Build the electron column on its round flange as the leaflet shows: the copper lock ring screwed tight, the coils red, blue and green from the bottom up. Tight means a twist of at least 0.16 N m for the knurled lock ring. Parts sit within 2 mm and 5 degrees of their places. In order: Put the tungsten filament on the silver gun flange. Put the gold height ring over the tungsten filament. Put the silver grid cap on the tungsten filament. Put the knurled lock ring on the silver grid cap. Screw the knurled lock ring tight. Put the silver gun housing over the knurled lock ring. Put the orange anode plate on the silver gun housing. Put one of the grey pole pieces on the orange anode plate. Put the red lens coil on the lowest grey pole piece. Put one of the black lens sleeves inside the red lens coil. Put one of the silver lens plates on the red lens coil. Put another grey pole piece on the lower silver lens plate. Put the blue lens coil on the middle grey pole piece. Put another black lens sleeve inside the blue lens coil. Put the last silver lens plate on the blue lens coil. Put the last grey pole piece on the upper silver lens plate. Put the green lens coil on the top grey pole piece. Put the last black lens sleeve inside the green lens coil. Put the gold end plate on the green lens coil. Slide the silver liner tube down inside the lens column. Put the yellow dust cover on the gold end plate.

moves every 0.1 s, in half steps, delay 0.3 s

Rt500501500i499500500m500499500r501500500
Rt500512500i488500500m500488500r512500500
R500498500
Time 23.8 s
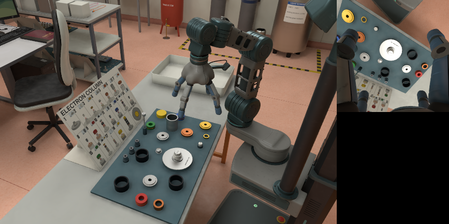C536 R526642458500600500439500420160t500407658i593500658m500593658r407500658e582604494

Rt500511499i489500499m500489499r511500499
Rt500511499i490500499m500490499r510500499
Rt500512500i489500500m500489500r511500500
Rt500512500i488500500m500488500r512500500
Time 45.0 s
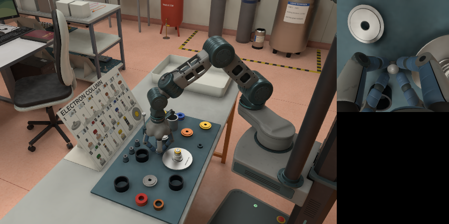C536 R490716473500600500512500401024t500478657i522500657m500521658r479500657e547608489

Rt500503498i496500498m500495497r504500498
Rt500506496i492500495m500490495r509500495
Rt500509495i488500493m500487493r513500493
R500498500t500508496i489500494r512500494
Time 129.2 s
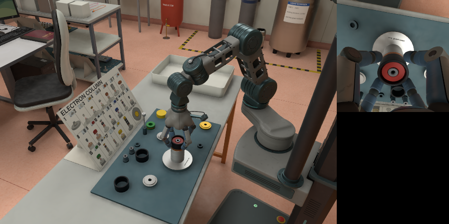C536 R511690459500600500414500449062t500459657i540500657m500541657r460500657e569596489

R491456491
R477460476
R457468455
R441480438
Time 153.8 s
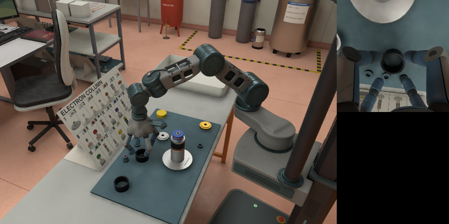C536 R473704463500600500414500449063t500459657i541500657m500541657r459500657e537614483

R500532500
R500524500t500503500i496500500m500496500r505500500
R500512500t500503501i496500500m500496500r499500500
Rt500503501i501500500m500501500r499500500
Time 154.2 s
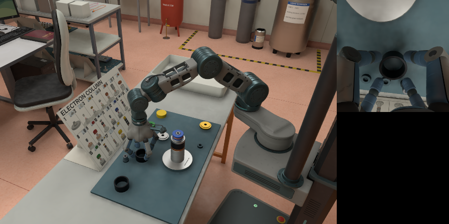C536 R473711463500600500414500449059t500461657i539500657m500539657r462500657e535617483

Rt500501500i497500499m500496499r505500499
Rt500505497i489500496m500489496r513500496
Rt500510496i482500494m500481494r519500494
Rt500511496i482500494m500481493r519500493
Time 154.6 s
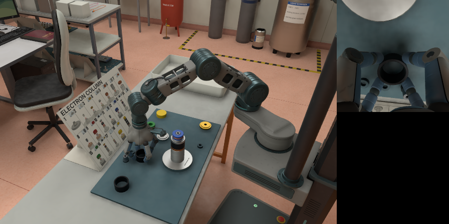C536 R473713463500600500414500449056t500463658i537500657m500538657r462500658e535617482

Rt500510497m500482494
R500490500
R500474500
R503450501
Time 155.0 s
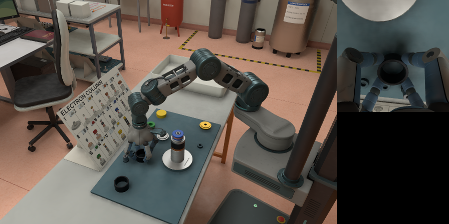C536 R473714463500600500414500449052t500464656i536500657m500536657r464500657e535617482

R506424499
R515406499
R523398497
R532398497
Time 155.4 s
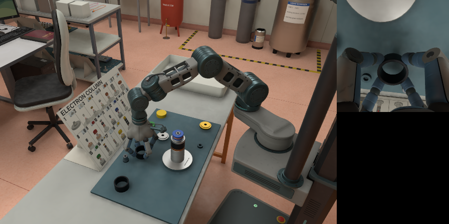C536 R473704463500600500414500449052t500464656i536500657m500536657r464500657e538613483

R542400494
R557406493
R571416493
R581428492
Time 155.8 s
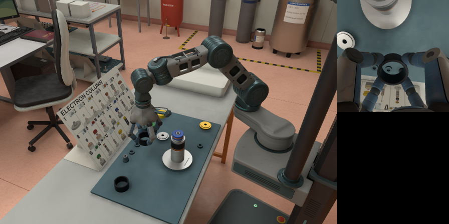C536 R480683463500600500414500449052t500464656i536500657m500536657r464500657e547603485

R591442489
R596464489
R591490489
R570512491
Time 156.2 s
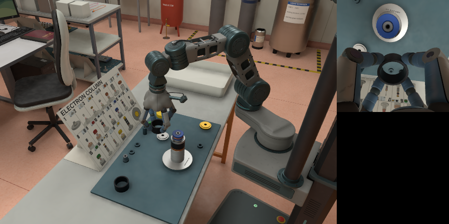C536 R496668461499600500414500449052t500464656i536500657m500536657r464500657e562595488

R540526495
R517526498
hold
hold
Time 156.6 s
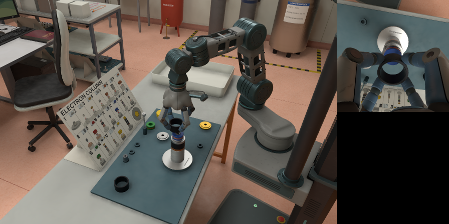C536 R510669459499600500414500449052t500464656i536500657m500536657r464500657e573591492

R500500500
hold
hold
R500508500
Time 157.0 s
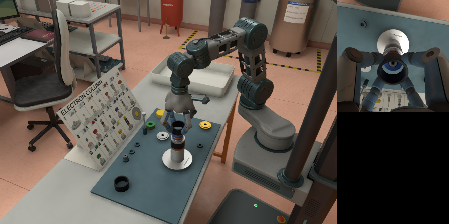C536 R511671459500600500414500449052t500464656i536500657m500536657r464500657e573591492

R500520500e499508498
R500530500e498512496
R501534502
R500530500
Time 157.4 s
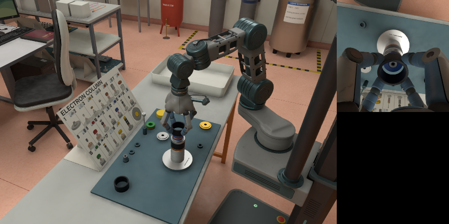C536 R511674459500600500414500449052t500464656i536500657m500536657r464500657e573592491

R500522500
R500510500
hold
hold
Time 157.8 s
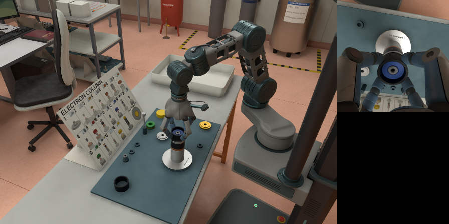C536 R511680459500600500414500449052t500464656i536500657m500536657r464500657e572594490

R500502500t500507497i488500496m501487495r514500495
Rt500503499i496500499m500495499r505500499
Rt500499500i501500500m500501500r499500500
Rt500497500i503500500m500503500r497500500
Rt500496500i504500500m500504500r496500500
hold
Rm500503500r497500500
Rt500498501i502500500r497500500
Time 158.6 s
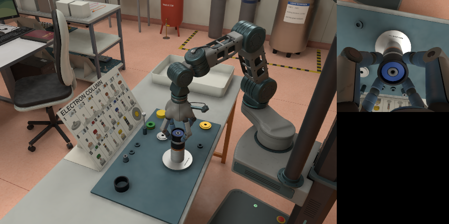C536 R511680459500600500414500449059t500461656i539500657m500539657r461500657e572594490

R500496500m500502500
R500482500
R501468502t500499500i501500500
R500456504
R497452511t500501500r501500500
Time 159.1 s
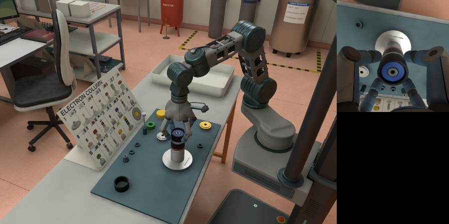C536 R511679459500600500414500449065t500458657i542500657m500542657r458500657e572593491

R486460530t500504499i495500499m500495499r506500499
R475476553t500500501i501500500m500500501r501500500
R465492576t500504499i494500499m500493499r506500499
R462506589500500500500t500499500i501500501m500501500r498500500
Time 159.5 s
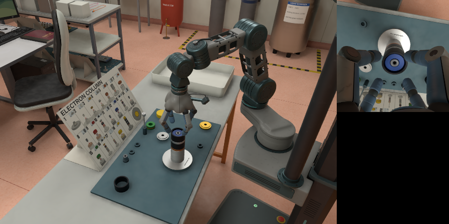C536 R510670462500600500414500449064t500459657i541500657m500542657r459500657e574592492

R461524590m500501500
R461540587r497500501
R465556576
R469570567
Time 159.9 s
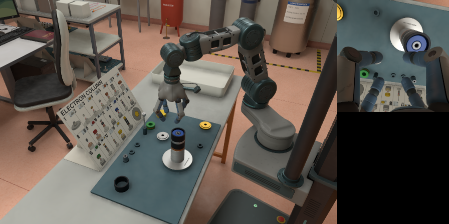C536 R502671479500600500414500449061t500460657i540500657m500540657r460500657e571593497

R477584552
R485592537
R490596521
R495590512e477532503
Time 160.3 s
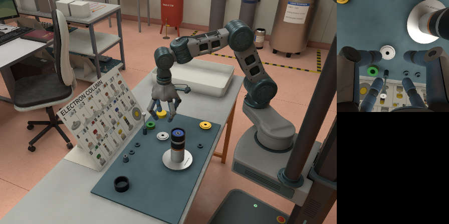C536 R496685493501600500414500449063t500459657i541500657m500541657r459500658e564598501

R499572503
R502548499
R501524497
hold
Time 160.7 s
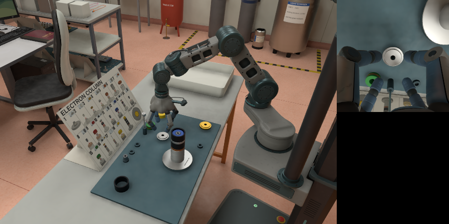C536 R495703496501600500414500449063t500459657i541500657m500541657r459500658e558604501

R500500500
R500500500
hold
R500508500
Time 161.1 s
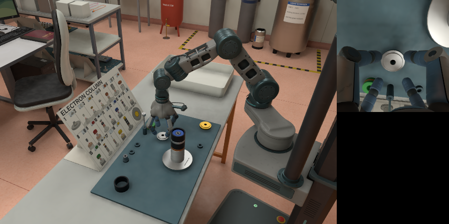C536 R495706496500600500414500449063t500459657i541500657m500541657r459500658e557605501

R500520500
R500532500
R500538500
R500536500t500504500i495500500m500496500r506500500
R502528499
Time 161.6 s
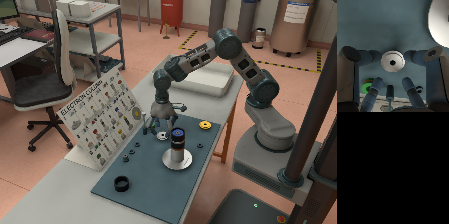C536 R495709496500600500414500449063t500459657i541500657m500541657r459500658e555606501

R502518499t500504500i495500500m500496500r506500500
Rt500504500i499500500m500496500r506500500
Rt500501500i497500499r505500499
R500502500t500505498i489500496m500490497r512500496
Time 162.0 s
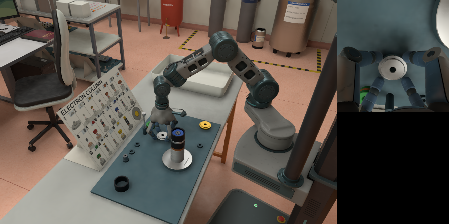C536 R495715496500600500414500449057t500462657i537500657m500538657r463500658e553608501

Rt500510497i482500494m500484494r518500493
Rt500511496i480500493m500482493r520500492
hold
R500498500
R500482500
